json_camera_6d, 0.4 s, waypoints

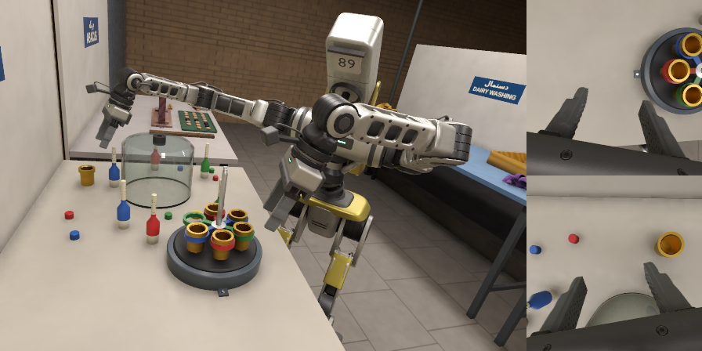R -501 -110 1012, -48 87 13, -53 -40 75, 68. L 15 71 602, -49 81 33, -3 -39 92, 60. Base. Camera 571, 16 -91 -39
{"right": {"position": [-0.501, -0.110, 1.012], "rotation": [-0.700, -0.292, -0.652, -0.529, -0.402, 0.748], "gripper": 0.068}, "left": {"position": [0.015, 0.071, 0.602], "rotation": [-0.871, -0.440, -0.219, -0.032, -0.394, 0.919], "gripper": 0.060}, "base": [0.000, 0.000, 0.000]}

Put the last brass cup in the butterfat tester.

{"right": {"position": [-0.607, -0.061, 1.114], "rotation": [-0.698, -0.320, -0.640, -0.508, -0.409, 0.758], "gripper": 0.068}, "left": {"position": [0.015, 0.071, 0.602], "rotation": [-0.871, -0.439, -0.219, -0.032, -0.394, 0.918], "gripper": 0.060}, "base": [0.000, 0.000, 0.000]}
